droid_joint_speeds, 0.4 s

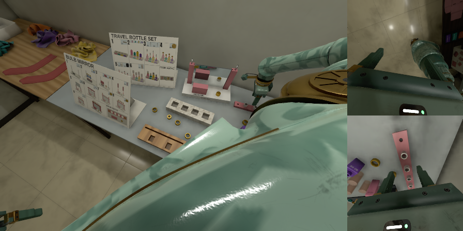R joints 67 95 -111 84 104 -61 -28, 183 -663 98, -18 -12 -98, 60 -80 -1, 60. L joints -38 81 18 131 96 -91 66, 270 398 187, 0 -1 -100, 0 -100 1, 110. Torso joints 438. Base. Head -35 60. Camera 90 -38 658, 41 -29 -87, -57 -82 0

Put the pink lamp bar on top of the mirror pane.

[-0.21, -0.10, -0.21, -0.28, 0.08, 0.39, -0.28, 0.45, 0.00, 0.00, 0.00, 0.00, 0.00, 0.00, 0.00, 0.00, 0.000, 0.000, 0.000, 0.000, 0.00, 0.00]
